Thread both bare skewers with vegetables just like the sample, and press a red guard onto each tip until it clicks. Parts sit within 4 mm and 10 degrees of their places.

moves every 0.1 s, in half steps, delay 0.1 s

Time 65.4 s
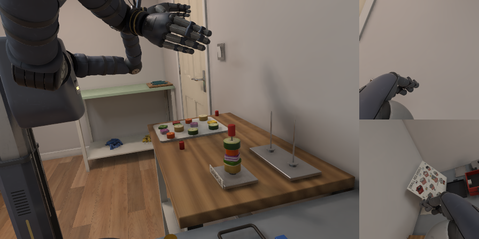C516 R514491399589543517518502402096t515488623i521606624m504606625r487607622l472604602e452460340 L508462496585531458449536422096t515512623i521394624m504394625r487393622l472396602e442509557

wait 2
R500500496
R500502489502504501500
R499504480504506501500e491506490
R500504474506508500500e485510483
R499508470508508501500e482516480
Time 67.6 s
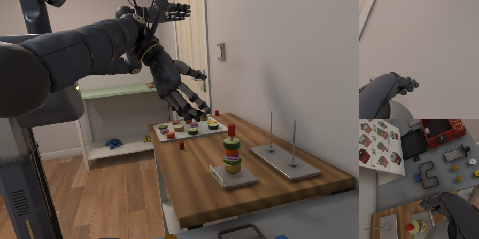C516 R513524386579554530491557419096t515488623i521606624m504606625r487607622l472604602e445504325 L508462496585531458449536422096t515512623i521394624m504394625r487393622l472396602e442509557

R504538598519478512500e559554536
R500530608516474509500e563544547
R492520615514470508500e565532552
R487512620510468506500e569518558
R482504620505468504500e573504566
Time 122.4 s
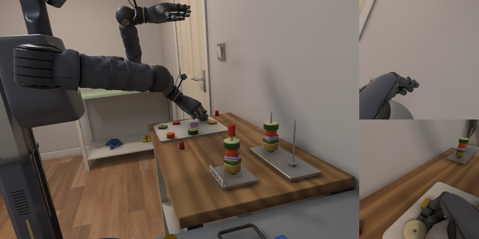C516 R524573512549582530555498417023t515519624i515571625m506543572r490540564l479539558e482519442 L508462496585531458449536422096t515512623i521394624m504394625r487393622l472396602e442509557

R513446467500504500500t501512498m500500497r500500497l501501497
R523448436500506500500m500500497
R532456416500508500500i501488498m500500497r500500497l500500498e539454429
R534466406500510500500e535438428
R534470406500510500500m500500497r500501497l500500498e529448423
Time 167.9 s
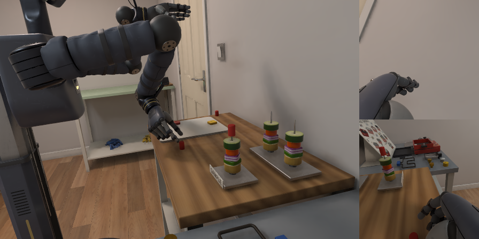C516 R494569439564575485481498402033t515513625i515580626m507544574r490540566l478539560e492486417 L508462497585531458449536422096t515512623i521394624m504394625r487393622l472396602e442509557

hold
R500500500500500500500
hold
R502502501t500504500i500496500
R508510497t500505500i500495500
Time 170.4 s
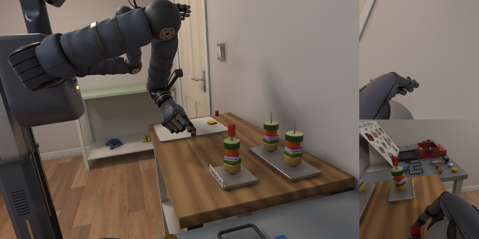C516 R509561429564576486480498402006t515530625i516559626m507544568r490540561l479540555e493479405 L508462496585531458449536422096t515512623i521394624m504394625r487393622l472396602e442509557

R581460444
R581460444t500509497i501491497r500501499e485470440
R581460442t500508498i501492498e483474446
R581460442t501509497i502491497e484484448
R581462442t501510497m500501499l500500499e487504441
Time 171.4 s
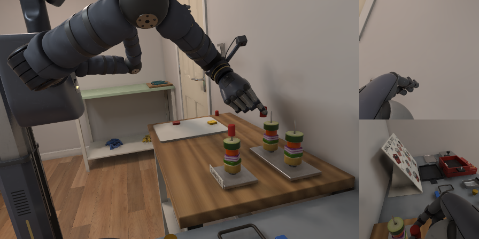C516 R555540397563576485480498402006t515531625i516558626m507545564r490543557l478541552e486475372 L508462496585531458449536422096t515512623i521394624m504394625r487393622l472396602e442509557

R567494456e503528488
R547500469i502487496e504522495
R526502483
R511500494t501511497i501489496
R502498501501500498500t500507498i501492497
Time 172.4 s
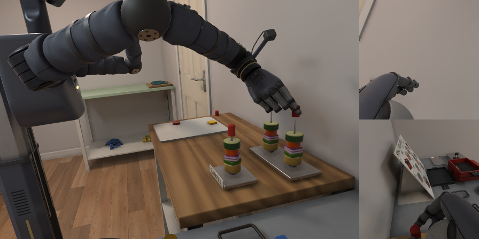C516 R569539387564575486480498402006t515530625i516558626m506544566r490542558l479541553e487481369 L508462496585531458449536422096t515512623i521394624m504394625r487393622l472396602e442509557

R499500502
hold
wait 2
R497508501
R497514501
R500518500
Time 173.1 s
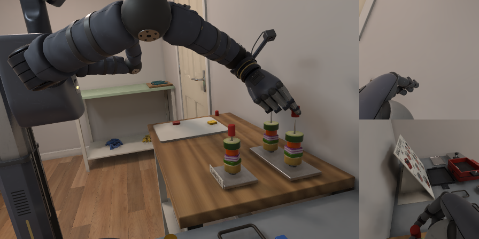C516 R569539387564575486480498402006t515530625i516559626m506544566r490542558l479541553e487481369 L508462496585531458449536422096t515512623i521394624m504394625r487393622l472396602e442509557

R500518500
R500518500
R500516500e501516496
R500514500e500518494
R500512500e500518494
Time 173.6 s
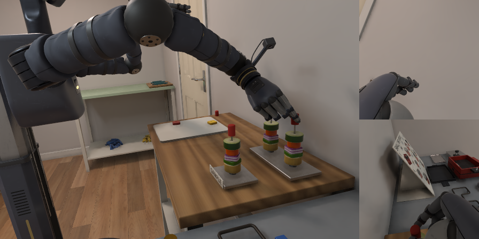C516 R569544387564575486480498402006t515530625i516559626m506544566r490542558l479541553e488484370 L508462496585531458449536422096t515512623i521394624m504394625r487393622l472396602e442509557

R500508500
hold
hold
Rt500505499i500495499r500500501l500500501
Rt500502500i500498500r500500501l500500501
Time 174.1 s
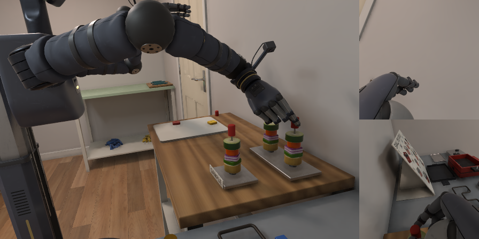C516 R569546387564575486480498402006t515530625i516559626m506544566r490542558l479541553e488487369 L508462496585531458449536422096t515512623i521394624m504394625r487393622l472396602e442509557

R500502500t500499500i500501500r500500499l500500499
Rt500498500i500502500r500500499l500500499
Rt500497499i500503499
R500498500t500496500i499504500
R500482500t500494500i499509500m500499503r500499503l501499502
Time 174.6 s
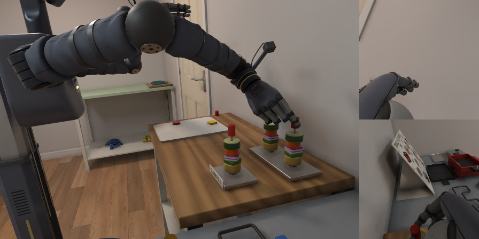C516 R569546387564575486480498402009t515528625i516561626m506544566r490542558l478541553e488487369 L508462496585531458449536422096t515512623i521394624m504394625r487393622l472396602e442509557

R499468502t500497500m500498504r500499505l501498503
R500468515m500498504l501498503
R504476527m500499503r499501503l500498503
R505488530m500500502r500500502l500500502
R504498521m500501502r500500502l500500502
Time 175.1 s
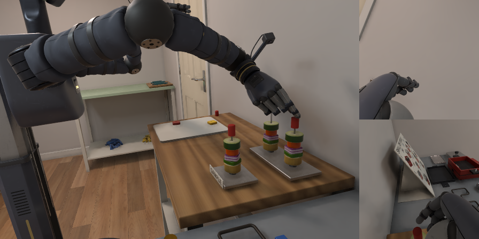C516 R569540390564575486480498402017t515524625i515570626m506542571r490541563l479538556e488484371 L508462496585531458449536422096t515512623i521394624m504394625r487393622l472396602e442509557

R500502511
R499500502r500500502l500500502
Rm500501502r500499501
hold
hold
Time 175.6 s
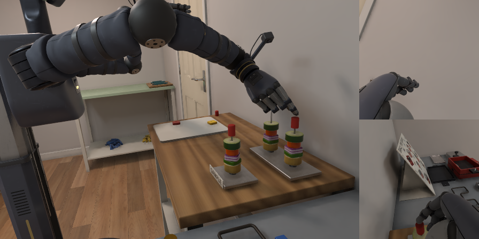C516 R570540393564575486480498402018t515524625i515570626m506543573r490540566l478538559e489484373 L508462496585531458449536422096t515512623i521394624m504394625r487393622l472396602e442509557

hold
hold
R499498497
hold
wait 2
R501506503
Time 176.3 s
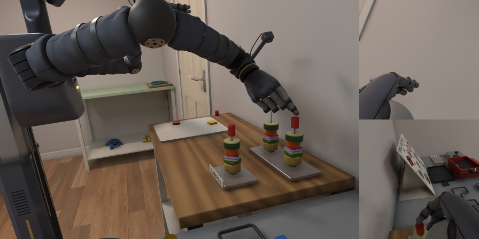C516 R570540393564575486480498402018t515524625i515570626m506543574r490540566l478539560e489484373 L508462496585531458449536422096t515512623i521394624m504394625r487393622l472396602e442509557

R502512505
R500516504
R499516502
R500522500i500499500
R503528499
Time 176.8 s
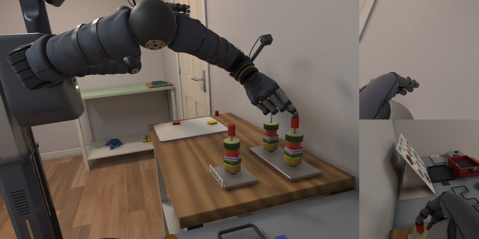C516 R570541394565575485480498402018t515524625i516570626m506543574r490540566l478539560e490485374 L507462496585531458449536422096t515512623i521394624m504394625r487393622l472396602e442509557

R504532500i498499500
R504534500i498499500
R504534500i497499500
Ri496499499
hold
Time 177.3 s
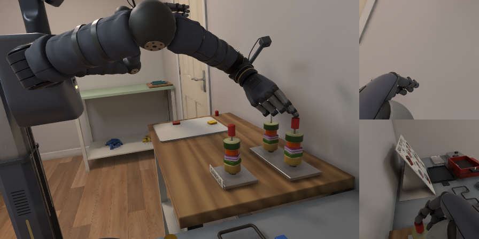C516 R570542393566574484480497402018t515524625i518570626m506543574r490540566l478539560e490486374 L507462497585530458449536422096t515512623i521394624m504394625r487393622l472396602e442509557

hold
R504532501i496498500
R504530501t500498500i496500501
R504514501i495501501
R501494503505498504500i495501500
R495480524503492503500i495500500
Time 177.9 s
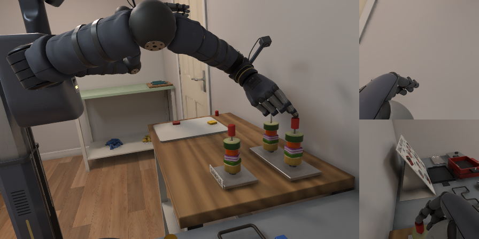C516 R570542394565574484480497402019t515523625i516570626m506543574r490540566l478539560e490486374 L507462497585530458449536422096t515512623i521394624m504394625r487393622l472396602e442509557

R487468555502482501500i497500499
R480472582503476499500i500500499
R477492594503472499500i501500500
R481510596501470498500i501500500
R484520595501470498500e507494531
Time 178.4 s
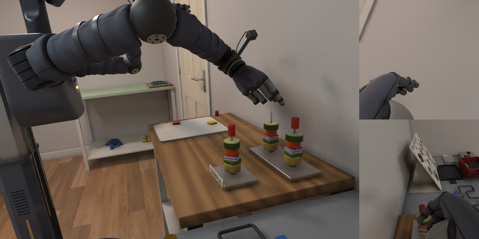C516 R566537410566575497497498400020t515522625i514571625m506543574r490540566l478539560e490482376 L507462496585531458449536422096t515512623i521394624m504394625r487393622l472396602e442509557

R482524594503470499500
R479524595501468498500
R479526595501468498500
R482528594502470501500
R482528592502470501500
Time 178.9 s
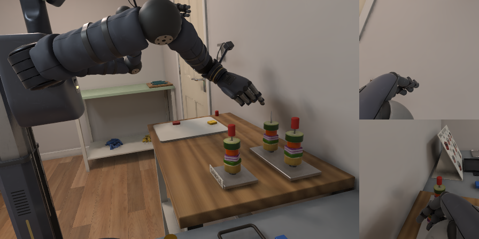C516 R561543437566574517527498404020t515522625i515571625m506543574r490540566l478539560e492483386 L508462496585531458449536422096t515512623i521394624m504394625r487393622l472396602e442509557

R482528592501470498500
R480528593501470498500
R482528594501470498500
R482526592501468498500
R482528592501468498500
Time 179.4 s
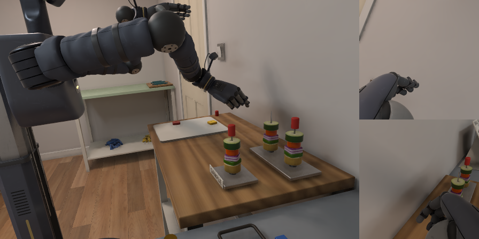C516 R556551464559573535553499415020t515522625i515571625m506543574r490540566l478539560e494487399 L508462496585531458449536422096t515512623i521394624m504394625r487393622l472396602e442509557

R482528592503470499500
R482528594503470499500e498518549
R484526595501470498500e495518554
R484526595500470500500e494520553
R482528592500470500500
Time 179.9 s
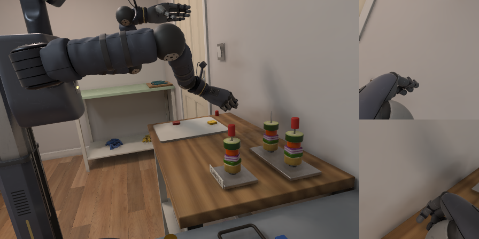C516 R551559491547572551575499434020t515522625i515571625m506543574r490540566l478539560e494493413 L508462496585531458449536422096t515512623i521394624m504394625r487393622l472396602e442509557

R482528592501470498500
R484526593503470499500
R484526593503470499500
R485524585501472498500
R486520572501476498500
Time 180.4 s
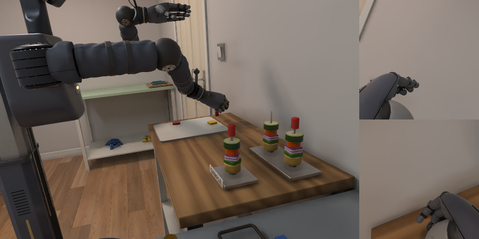C516 R546566518530571563591498458020t515522625i515571625m506543574r490540566l478539560e491501427 L508462496585531458449536422096t515512623i521394624m504394625r487393622l472396602e442509557

R490514552501484498500e486532529
R496508531501490498500e491526516
R499504513502494501500e498514506
Re501504498
R501500498
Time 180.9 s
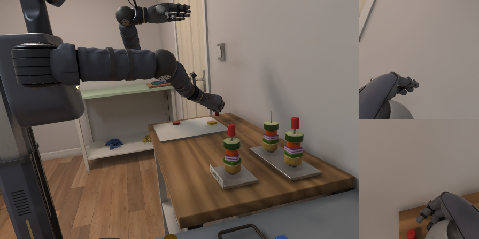C516 R543570531521571567596498472020t515522625i515571625m506543574r490540566l478539560e488508435 L508462496585531458449536422096t515512623i521394624m504394625r487393622l472396602e442509557

hold
R500500500t500503500i500498500
R501506507t500506500i500495500
R503514514e491528516
R503520514t500505500i500495500e489532511
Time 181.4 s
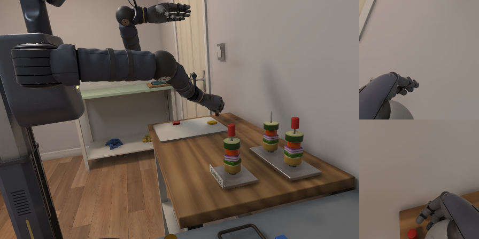C516 R543571532521571567596498472015t515526625i515568625m506543574r490540566l478539560e487508435 L508462496585531458449536422096t515512623i521394624m504394625r487393622l472396602e442509557

R503522510t500505500i500495500e490528513
R502518505t500505500i500495500e493524508
R500514500501502498500t500505500i500495500e495522502
R500508500t499505500i500495500
R500504500500500500500t500501500i500499500
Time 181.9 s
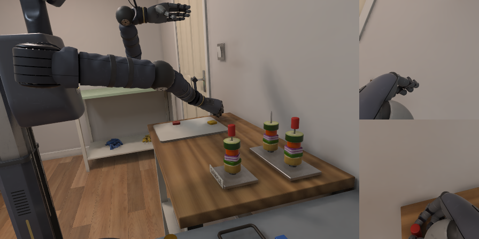C516 R544576534522571567596498471005t515532625i515562626m506543574r490540566l478539560e485516437 L508462496585531458449536422096t515512623i521394624m504394625r487393622l472396602e442509557

Rt500505498i501495498m500500499l500501499
Rt501509497i502491497m500500497r500500497l501501498
R500500500t501512496i502489496l501501497
Rm500500497r500500497
R500490500i501489496m500500497r500500497l501500498
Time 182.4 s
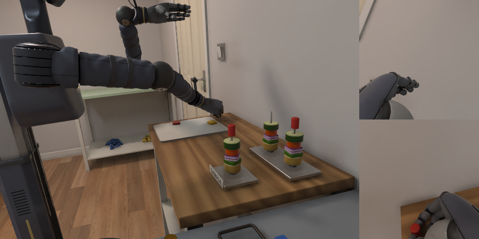C516 R544576534522571567596498472003t516534624i516560625m506543572r490540563l479540557e485516437 L508462496585531458449536422096t515512623i521394624m504394625r487393622l472396602e442509557

R501470498i501489497m500500497r500500497l500500498e508494486
R502452484m500500497r500500497l500500498
R509446452500504500500
R513450424500506500500m500500497r500501497l500501498
R516460405500506500500
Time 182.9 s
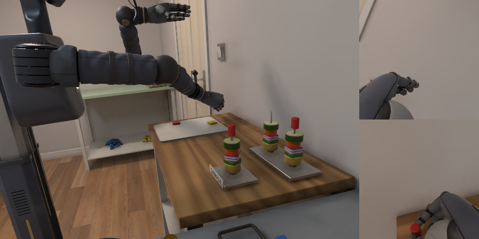C516 R545566527523571567595498470003t516534624i515560625m506544568r491540560l479540554e489512430 L508462497585531458449536422096t515512623i521394624m504394625r487393622l472396602e442509557

R517468399502506501500
R515472398502504501500m500500497r499501498l500501498
R517472399500504500500e512468406
R517472399500506500500
R517472399499506502500m500501499r500502499
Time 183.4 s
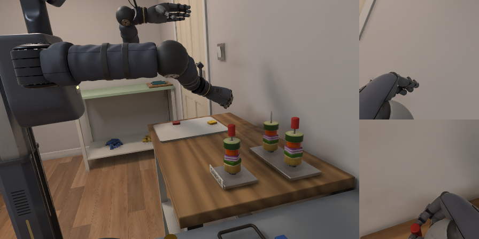C516 R550557499527570566593498465004t516534624i515560625m507544564r490541556l478542551e495503404 L508462496585531458449536422096t515512623i521394624m504394625r487393622l472396602e442509557

R518472397499506502500
R517472399500506500500
R515472398500506500500
R517472399500506500500
R516472401500506500500
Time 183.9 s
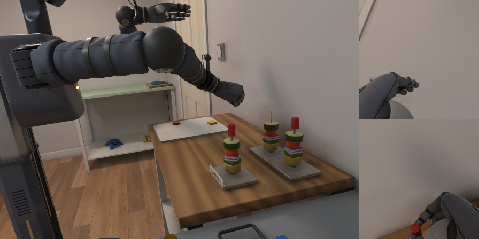C516 R555549471531570564591498459004t516534624i515560625m507545563r490543556l478542551e492497379 L508462496585531458449536422096t515512623i521394624m504394625r487393622l472396602e442509557

R516472401499506502500
R517470399499506502500
R517472399500506500500
R517476399500506500500
R517480399500506500500e457490440
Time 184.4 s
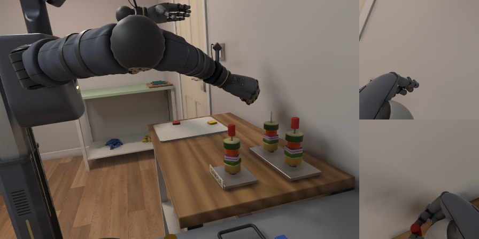C516 R559541442534571562589498454004t516534624i515560625m507545563r490543556l478542551e483494357 L508462496585531458449536422096t515512623i521394624m504394625r487393622l472396602e442509557

R518484397498506499500
R516492401500506500500
R514498411500506500500
R512500427
R509502452500504500500
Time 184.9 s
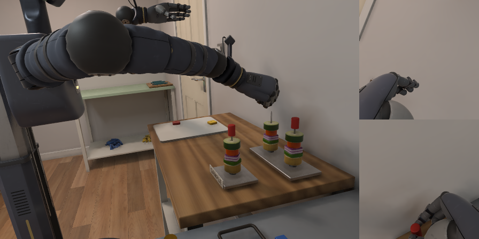C516 R564539416537571560586498449004t516534624i515560625m507545563r490543556l478542551e471494342 L508462496585531458449536422096t515512623i521394624m504394625r487393622l472396602e442509557

R504502474
hold
R501500498
hold
hold
R499506504
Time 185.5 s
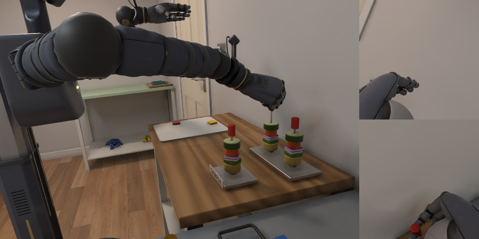C516 R565539411538571560585498448004t516534624i515560625m507545563r490543556l478542551e468495339 L508462496585531458449536422096t515512623i521394624m504394625r487393622l472396602e442509557

R498512506
R498516506
R497518501
R498518499
R500518500
